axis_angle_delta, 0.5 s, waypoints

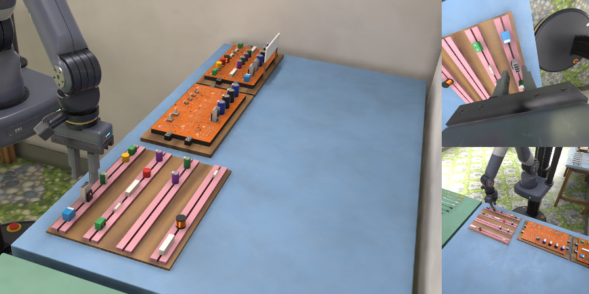R 443 -95 71, 0 0 -100, -98 -20 0, 28. Base. Camera 1107 -740 696, -41 75 -52, 85 52 6

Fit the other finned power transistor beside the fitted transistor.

position: 0.0 -0.1 -4.5; rotation: 0.00 0.00 -1.00 0.9
base: 0.0 0.0 0.0
